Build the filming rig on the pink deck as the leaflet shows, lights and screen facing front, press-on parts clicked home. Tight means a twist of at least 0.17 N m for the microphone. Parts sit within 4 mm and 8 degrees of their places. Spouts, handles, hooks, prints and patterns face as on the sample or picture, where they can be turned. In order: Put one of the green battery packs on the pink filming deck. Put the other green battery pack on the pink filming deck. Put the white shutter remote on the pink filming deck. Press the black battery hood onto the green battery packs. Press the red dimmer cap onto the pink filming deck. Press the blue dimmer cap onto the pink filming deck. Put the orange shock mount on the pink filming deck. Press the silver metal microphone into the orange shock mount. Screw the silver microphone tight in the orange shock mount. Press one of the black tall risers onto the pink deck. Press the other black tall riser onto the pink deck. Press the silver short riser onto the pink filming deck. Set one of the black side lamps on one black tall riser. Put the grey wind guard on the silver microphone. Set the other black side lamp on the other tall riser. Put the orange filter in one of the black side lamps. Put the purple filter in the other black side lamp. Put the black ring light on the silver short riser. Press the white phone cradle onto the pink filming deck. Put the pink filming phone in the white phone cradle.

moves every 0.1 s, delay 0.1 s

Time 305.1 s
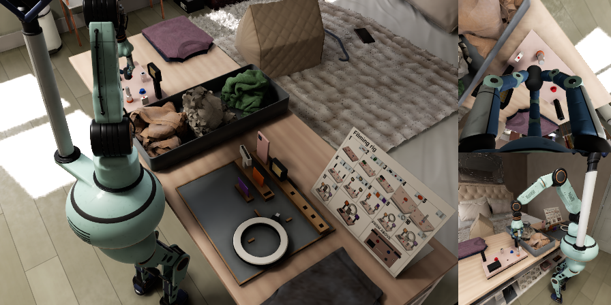C547 R389773617501600500426501567023t500480646i516510646m482510646e403665545

R497521502i481489489
R500509500m519488489
hold
hold
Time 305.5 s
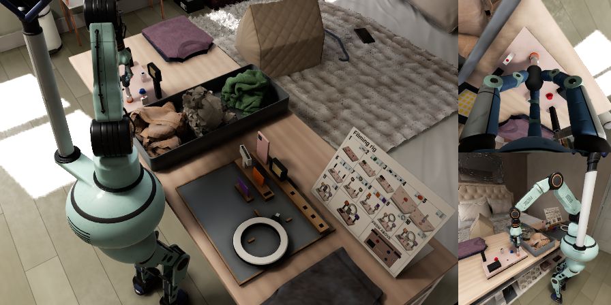C547 R386782619500600500424500565023t500480646i517510646m483511646e401669550

Rt500513494i484491491m516490491
Rt500511495i487492493m514491493
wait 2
R500501499501500499500
R500503499502499499500
R499505499503499499500
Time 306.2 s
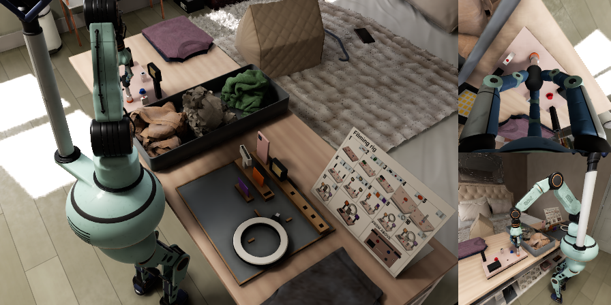C547 R387782619501600501424500565024t500480646i517510646m482510646e401669550

R500506499
R500506499501500500500
R500506500
R500506500
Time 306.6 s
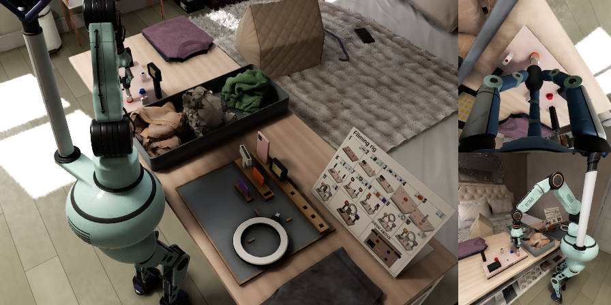C547 R386785619501600503423499564024t500480646i517510646m482510646e401669550

R500505500
R500506500
R500507500t500512495i485492493m515490492
R500507500t500514493i483491491m517489490
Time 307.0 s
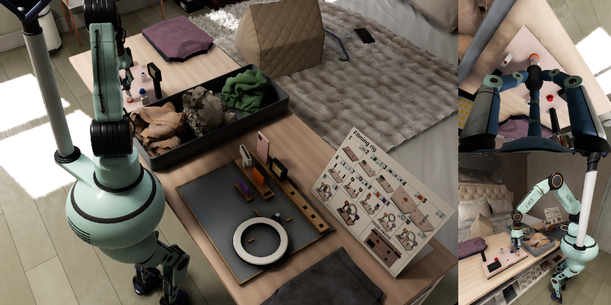C547 R386787619501600504423499564024t500480646i517510646m482510646e400670551

R500506500t500516493i481489490m519488489
R500507500i481489489m520488488
R500507500
R500507500
